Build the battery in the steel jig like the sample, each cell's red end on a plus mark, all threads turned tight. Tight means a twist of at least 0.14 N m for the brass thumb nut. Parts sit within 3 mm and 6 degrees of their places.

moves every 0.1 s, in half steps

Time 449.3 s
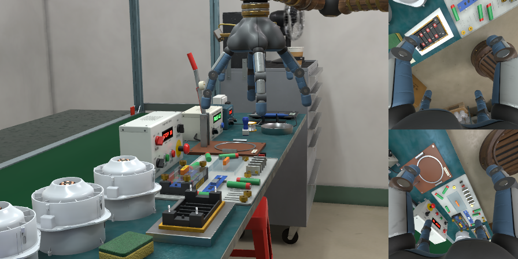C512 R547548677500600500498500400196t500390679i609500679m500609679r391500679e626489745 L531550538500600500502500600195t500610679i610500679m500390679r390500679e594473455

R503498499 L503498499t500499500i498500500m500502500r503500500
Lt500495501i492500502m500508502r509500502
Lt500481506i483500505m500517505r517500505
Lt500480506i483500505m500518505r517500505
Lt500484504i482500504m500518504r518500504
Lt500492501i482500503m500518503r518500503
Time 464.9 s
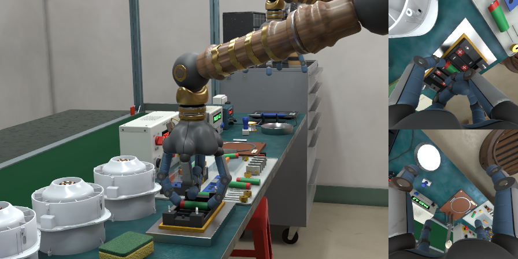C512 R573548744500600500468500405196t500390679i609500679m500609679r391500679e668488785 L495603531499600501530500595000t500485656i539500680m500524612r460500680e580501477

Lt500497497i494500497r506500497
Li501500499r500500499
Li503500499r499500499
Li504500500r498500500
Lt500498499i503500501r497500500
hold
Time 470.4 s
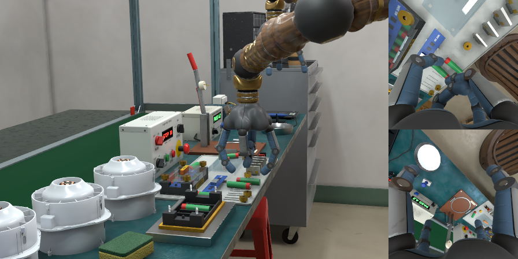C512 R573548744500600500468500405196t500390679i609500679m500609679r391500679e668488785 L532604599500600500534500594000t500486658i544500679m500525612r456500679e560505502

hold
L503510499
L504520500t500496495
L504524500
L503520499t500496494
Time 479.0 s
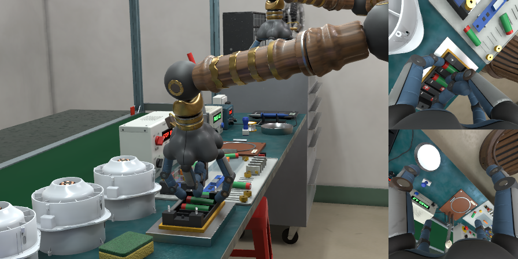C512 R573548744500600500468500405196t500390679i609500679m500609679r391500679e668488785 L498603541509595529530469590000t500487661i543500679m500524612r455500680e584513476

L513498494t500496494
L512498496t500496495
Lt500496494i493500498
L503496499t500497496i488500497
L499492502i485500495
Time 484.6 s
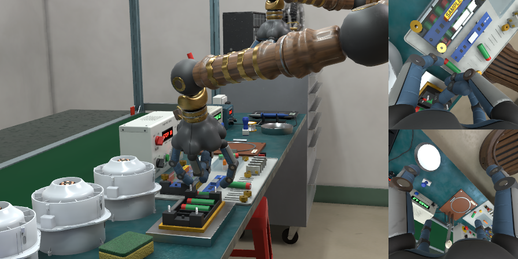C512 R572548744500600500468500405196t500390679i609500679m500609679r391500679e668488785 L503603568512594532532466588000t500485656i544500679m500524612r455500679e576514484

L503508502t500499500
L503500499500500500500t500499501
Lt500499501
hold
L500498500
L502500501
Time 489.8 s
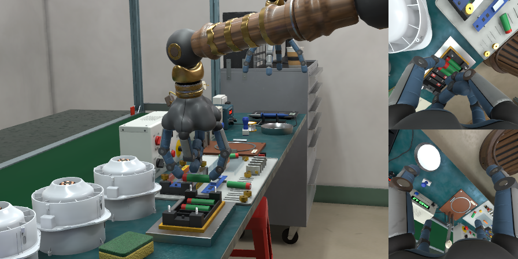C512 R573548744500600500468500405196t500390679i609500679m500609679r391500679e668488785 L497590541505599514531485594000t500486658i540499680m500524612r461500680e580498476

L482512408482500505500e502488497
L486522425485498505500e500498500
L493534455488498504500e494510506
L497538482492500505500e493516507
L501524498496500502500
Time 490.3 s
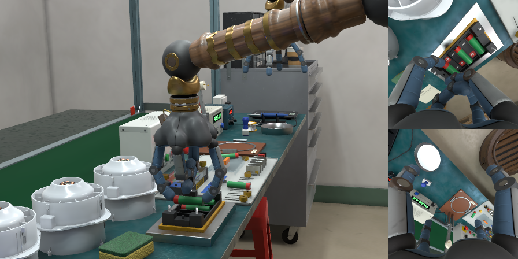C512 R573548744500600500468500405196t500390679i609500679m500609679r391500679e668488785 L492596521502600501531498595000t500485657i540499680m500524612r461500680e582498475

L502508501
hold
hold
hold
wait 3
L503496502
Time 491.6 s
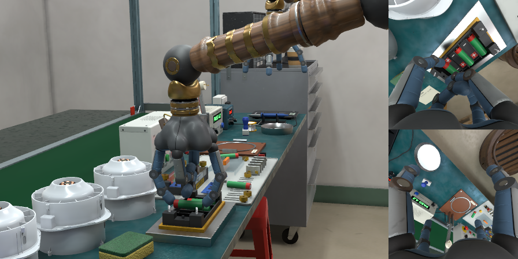C512 R573548744500600500468500405196t500390679i609500679m500609679r391500679e668488785 L492598521501600500531500595000t500486658i540499680m500524612r461500680e582499476

L502512501
L502516501499502502500
L503514499
L504510500
L503504499
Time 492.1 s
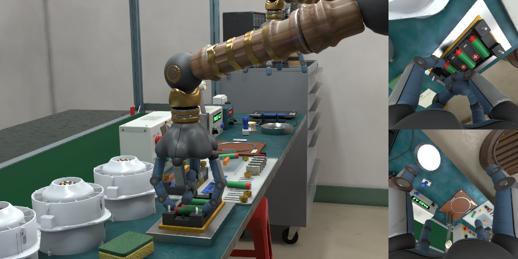C512 R573548744500600500468500405196t500390679i609500679m500609679r391500679e668488785 L492603521501600500532500595000t500485657i540499680m500524612r461500680e581501476

L502500501
hold
hold
hold
L503498499t500498499i504500500r496500500
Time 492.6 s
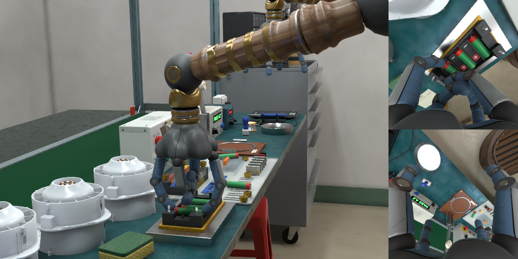C512 R573548744500600500468500405196t500390679i609500679m500609679r391500679e668488785 L492603521500600500532500595000t500486658i540499680m500524612r460500680e581501476

Lt500496496i507500500r493500500
Lt500496495i509500500r492500500
Li508500500r495500500
Li504500501r501500500
Lt500498499i498500500
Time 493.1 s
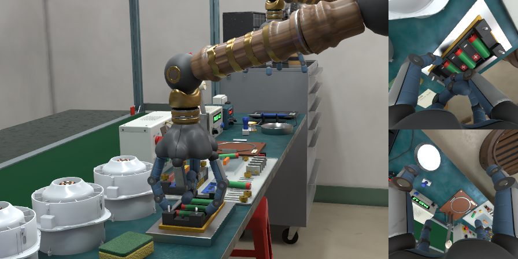C512 R572548744500600500468500405196t500390679i609500679m500609679r391500679e668488785 L492603521501600500532500595000t500484655i549499680m500524612r454500680e582501476

Li496501499r503500499
Lt500499500r501500499
Lt500499500
Lt500499501
Lt500499501
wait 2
L507498497
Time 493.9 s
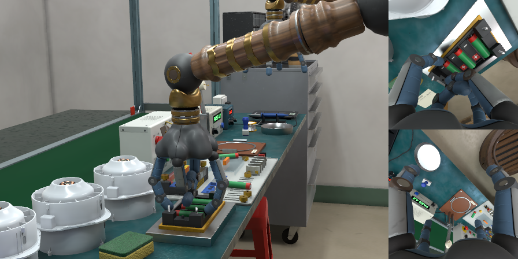C512 R573548744500600500468500405196t500390679i609500679m500609679r391500679e668488785 L492603521501600500532500595000t500487660i545500679m500524612r456500679e582501476

L512496496t500496495
L511496498t500496494
Lt500496495
L499494502
L496490502
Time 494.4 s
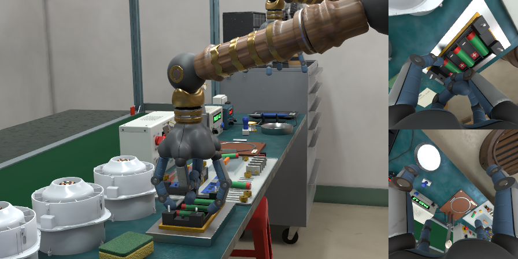C512 R573548744500600500468500405196t500390679i609500679m500609679r391500679e668488785 L494602520500600500532500595000t500485656i545500679m500524612r456500679e583501475

Lt500498499
Lt500499500
Lt500499500
Lt500499501
L502496501
L502484501e492490505
L502468504500502500500e493482503
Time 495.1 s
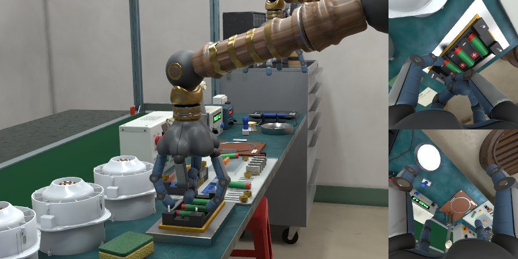C512 R572548744500600500468500405196t500390679i609500679m500609679r391500679e668488785 L493600521501600500532500595000t500487660i545500679m500524612r456500679e582500475

L507450523502514501500t500496495e494476501
L512442545503528499500e490468505
L518460573503540499500t500496495e478478517
L521484594502546501500
L525496603503548502500
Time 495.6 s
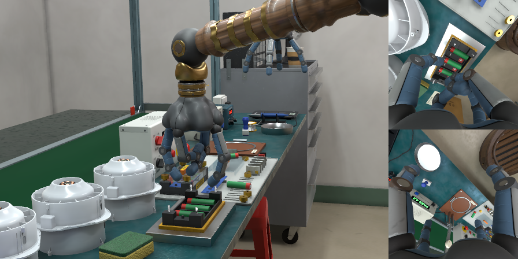C512 R573548744500600500468500405196t500390679i609500679m500609679r391500679e668488785 L496590536500600501558499582000t500485656i545500679m500524612r456500679e579494477

L525498603504548500500t500498499e465506532
L523498602504548500500t500499500e463502536
L524498600503548502500t500499500e465510537
L524498600503548502500t500499501e462508542
L524498600505548503500e463508543
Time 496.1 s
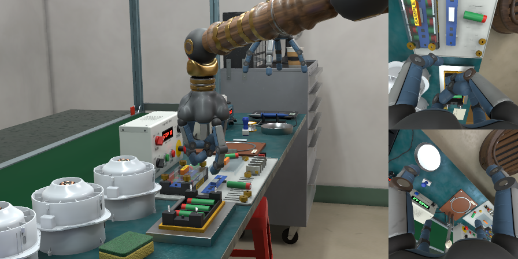C512 R573548744500600500468500405196t500390679i609500679m500609679r391500679e668488785 L502590565500600504589498546000t500486659i545500679m500525612r456500679e570495486

L523498602505548503500e460506548
L523498602505548503500
L524498600502548504500t500496495
L524496600504548505500e460506560
L526500601504548505500t500496495e460504563
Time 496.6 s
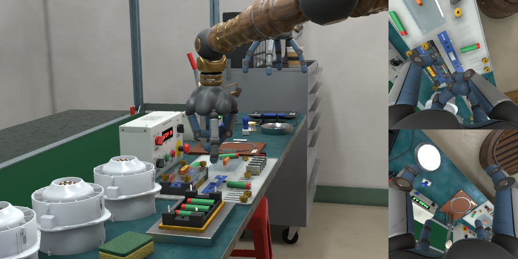C512 R573548744500600500468500405196t500390679i609500679m500609679r391500679e668488785 L508590594499600508600501500000t500486658i545500679m500524612r456500679e560496500

L524498600504548505500t500497496e461506565
L524498600504548505500e464512567
L522498599504548505500t500498499e466512573
L522498599503548507500e467506574
L524500600503548507500t500499501e470508578
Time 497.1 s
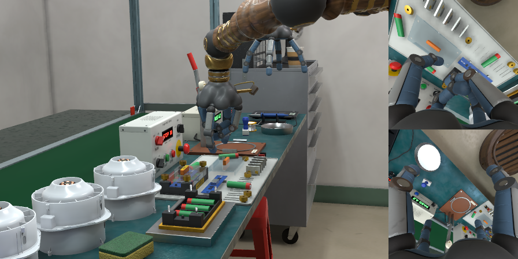C512 R573548744500600500468500405196t500390679i609500679m500609679r391500679e668488785 L514590620499599510591505459000t500485657i545500679m500525612r456500679e550497519

L524498600503548507500e473510580
L522498599505546508500t500499500e475506584
L522498599505546508500e479504582
L525498599503548507500e482508588
L524502598502548508500t500496495e487512589
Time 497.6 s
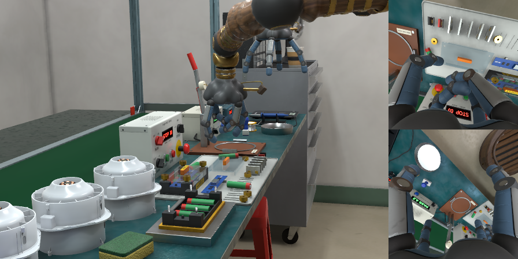C512 R573548744500600500468500405196t500390679i609500679m500609679r391500679e668488785 L520590648498599513562512422000t500487660i545500679m500524612r456500679e543498542

L523510595504546509500e490512586
L520530581505544508500t500496495
L514550561505542508500t500497496
L507552533503530507500t500498498
L502544511501518506500
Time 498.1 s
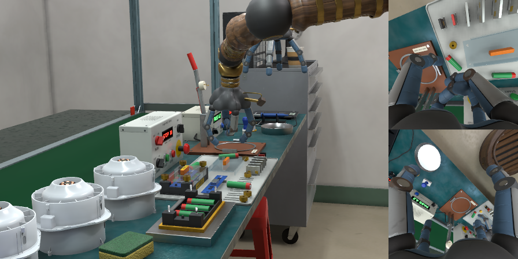C512 R573548744500600500468500405196t500390679i609500679m500609679r391500679e668488785 L525600672498599516521516404000t500485656i545500679m500524612r456500679e542505560

L500526500t500498500e502514511
L499508497t500499500
L502500497t500499501
hold
hold
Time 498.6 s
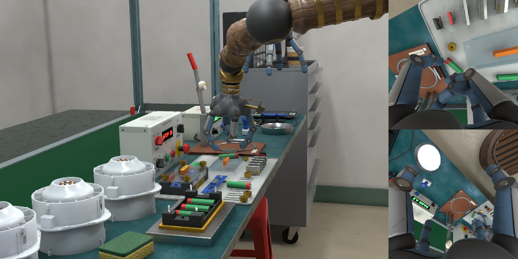C512 R573548744500600500468500405196t500390679i609500679m500609679r391500679e668488785 L525604672497599517518517403000t500486660i545500679m500525612r456500679e543506561

hold
Lt500496495
L501498498
L500498496t500496495
hold
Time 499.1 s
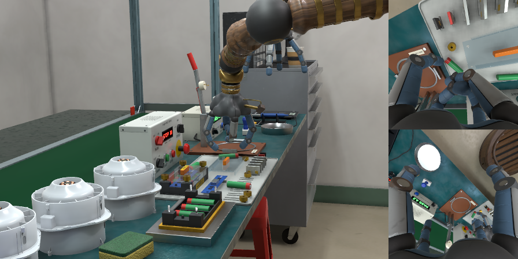C512 R573548744500600500468500405196t500390679i609500679m500609679r391500679e668488785 L524604672497599517518517403000t500485657i545500679m500524612r456500679e543506560

hold
Lt500498499
Lt500499500
Lt500499500
L501504498t500499501
L500516500
L501522503
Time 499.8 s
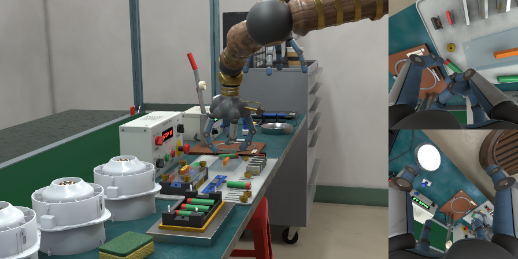C512 R573548744500600500468500405196t500390679i609500679m500609679r391500679e668488785 L524606672497599517518517403000t500487660i545500679m500524612r456500679e543507561

L501522503
L499518502502500501500t500496495
L500510500
L501504498t500496495
Lt500497496
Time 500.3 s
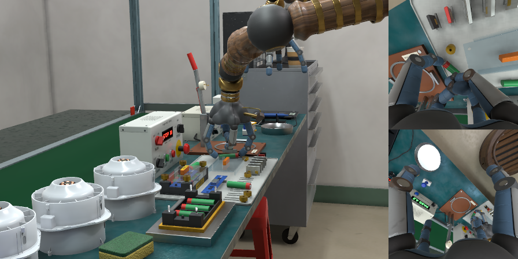C512 R573548744500600500468500405196t500390679i609500679m500609679r391500679e668488785 L524610673497598517518517403000t500485657i545500679m500524612r456500679e543510562

Lt500498498
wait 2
Lt500499500i492500500r507500500
Lt500499501
hold
Li494500499r506500499
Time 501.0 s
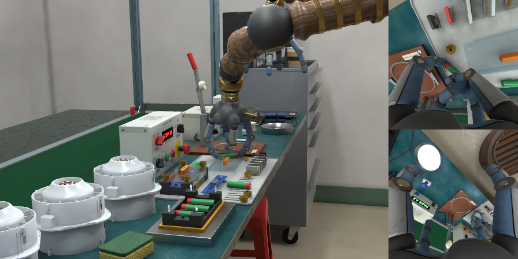C512 R573548744500600500468500405196t500390679i609500679m500609679r391500679e668488785 L524610673497598517518517403000t500486660i541500680m500525612r459500680e543510562

Li491500498r509500498
Lt500496495i488500497r512500497
Li486500496r514499496
Lt500496495i484500494r515499495
Lr516499494
hold
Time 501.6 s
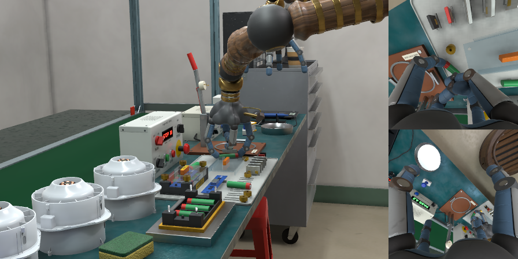C512 R573548744500600500468500405196t500390679i609500679m500609679r391500679e668488785 L524610673497598517518517403000t500485656i539500680m500524612r460499680e543510562

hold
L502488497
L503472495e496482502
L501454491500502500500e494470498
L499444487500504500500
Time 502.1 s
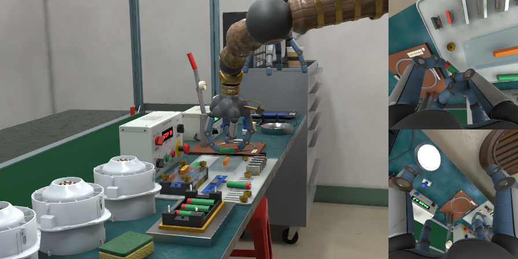C512 R573548744500600500468500405196t500390679i609500679m500609679r391500679e668488785 L524604672497598517517517403000t500485657i539500680m500524612r460499680e543506560

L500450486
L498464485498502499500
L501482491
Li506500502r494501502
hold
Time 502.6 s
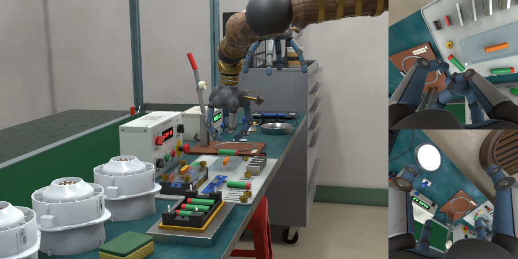C512 R573548744500600500468500405196t500390679i609500679m500609679r391500679e668488785 L524597670498599517516517403000t500485656i530500677m500524612r470499677e542502558

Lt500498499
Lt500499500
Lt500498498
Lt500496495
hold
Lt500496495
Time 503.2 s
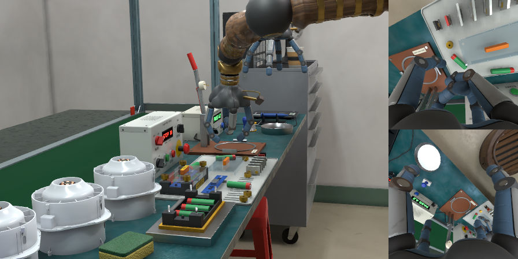C512 R573548744500600500468500405196t500390679i609500679m500609679r391500679e668488785 L524597670498599516516517403000t500485656i537500679m500524612r463500679e542502558

L499504497496498500500t500497496
L497510498491494499500
L493514500485488498500
L490518501482484495500
L492518502483488497500
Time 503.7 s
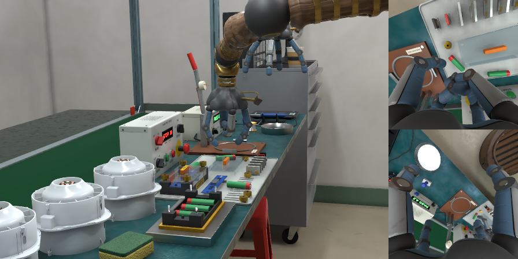C512 R573548744500600500468500405196t500390679i609500679m500609679r391500679e668488785 L523599670499600508522508403000t500484653i537500679m500524612r463500679e542503566

L491520499489492498500t500498499e504506543
L495514497496494500500
L498506496t500498500
L499502497t500499500
Lt500499501
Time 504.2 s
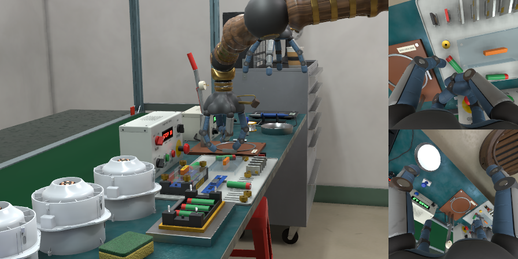C512 R573548744500600500468500405196t500390679i609500679m500609679r391500679e668488785 L521604669500600500528500404000t500484655i537500679m500525612r463500679e543503571

Lt500499501
Lt500499501
Lt500499501i508500500r492500500
hold
Lt500496495
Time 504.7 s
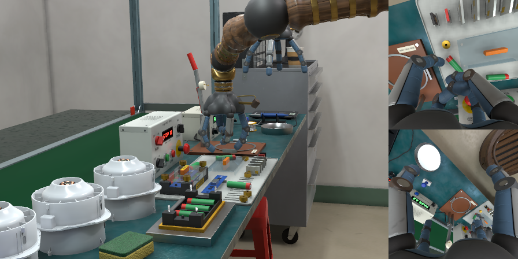C512 R573548744500600500468500405196t500390679i609500679m500609679r391500679e668488785 L521604670500600501528500404000t500487660i542500679m500524612r458500679e543503571

hold
hold
Lt500497497
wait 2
Lt500498499
Lt500499500
hold
Lt500499501
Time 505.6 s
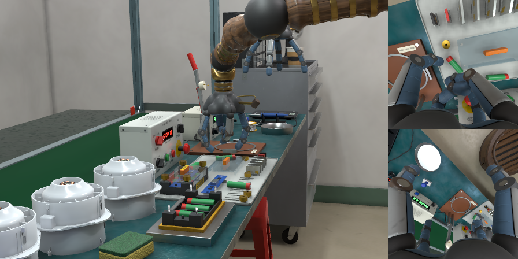C512 R573548744500600500468500405196t500390679i609500679m500609679r391500679e668488785 L521604670500600501528501404000t500485658i545500679m500525612r455500679e543503571

Lt500498500
Lt500496496
L503498495500510500500
L504498490500522500500t500496495
L504498490500520500500
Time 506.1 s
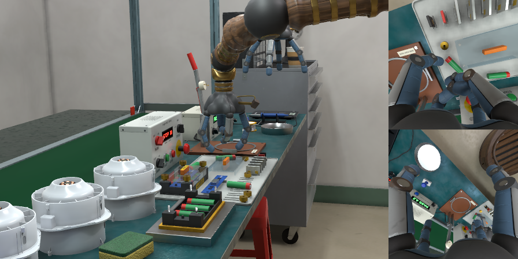C512 R573548744500600500468500405196t500390679i609500679m500609679r391500679e668488785 L521604669500600500520500402000t500485657i545500679m500524612r455500679e543503570

L503498492t500498498
L503500495t500499499
Lt500499500
Lt500499501
hold
hold
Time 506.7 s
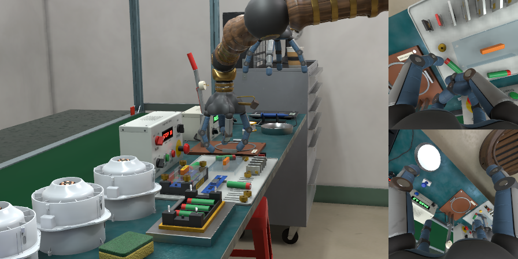C512 R573548744500600500468500405196t500390679i609500679m500609679r391500679e668488785 L521604668500600500517500401000t500486659i545500679m500525612r455500679e543504570

L501504498
L502514497t500498498
L502522497t500496495
L499522497e502512515
L499514497499500502500t500496495
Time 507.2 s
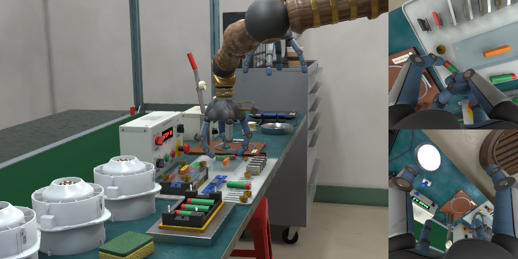C512 R573548744500600500468500405196t500390679i609500679m500609679r391500679e668488785 L521609668500600500517500401000t500485657i545500679m500524612r455500679e543506571

L501506498t500497496
L503504499
L502500497t500498498
Lt500498499
Lt500498500
Lt500499501i495500500r505500500
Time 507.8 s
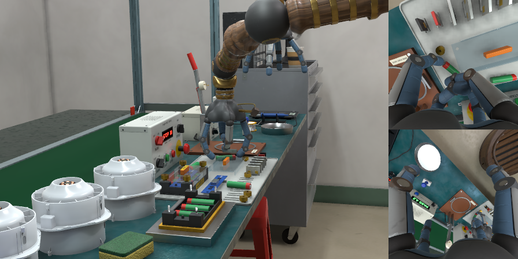C512 R573548744500600500468500405196t500390679i609500679m500609679r391500679e668488785 L521610668500600500517500401000t500485656i545500679m500525612r455500679e543506571

Lt500499501i492500500r508500500
Lt500499500i493500500r507500500
Li495500500r505500500
Li493500499r508500499
L501500498t500496495i490500497r511500497
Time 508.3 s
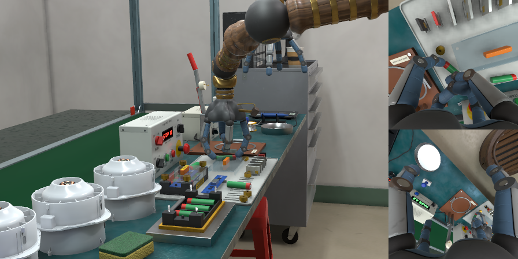C512 R573548744500600500468500405196t500390679i609500679m500609679r391500679e668488785 L521610668500600500517500401000t500487660i541500680m500524612r459500680e543506571

Lt500495494i487500495r513500495
Lt500496495i485500495r515500495
Li484500494r515500494
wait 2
L501496503
L500492507
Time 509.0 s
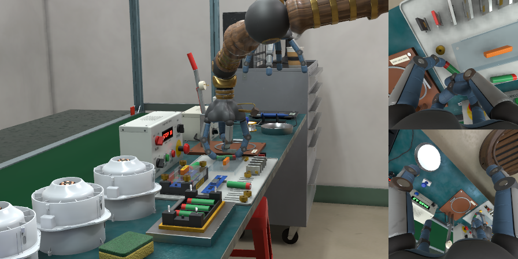C512 R573548744500600500468500405196t500390679i609500679m500609679r391500679e668488785 L521610668500600500517500401000t500485656i540500680m500525612r461500680e543506571

L500482504
L501472498
L502454494
L501442491500502500500e495470492
L499450487501504498500e495472492
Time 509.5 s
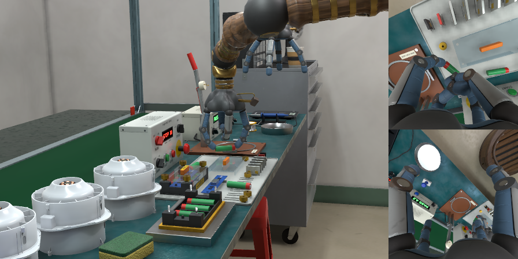C512 R573548744500600500468500405196t500390679i609500679m500609679r391500679e668488785 L521602669500600500516500401000t500485656i540500680m500524612r461500680e542501570

L497466486
L499482490500502500500
hold
hold
hold
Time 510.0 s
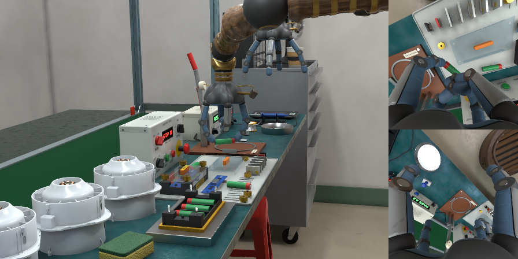C512 R573548744500600500468500405196t500390679i609500679m500609679r391500679e668488785 L521596667500600500514500401000t500485656i540500680m500525612r461500680e542498568

L500488488
L497476475500502500500
L492470445500506500500
L487474419500508500500e499482431
L482484401501510498500e502484418
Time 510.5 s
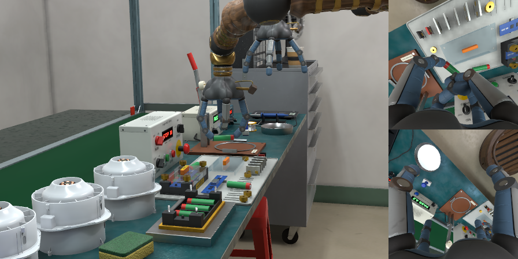C512 R573548744500600500468500405196t500390679i609500679m500609679r391500679e668488785 L519590656499600500510500401000t500485656i540500680m500524612r461500680e541494556

L482492394501510498500e506490416
L483498392498510499500e511498415
L480498393498510499500e516496415
L480500393500510500500e519496417
L483500392500510500500e522498420
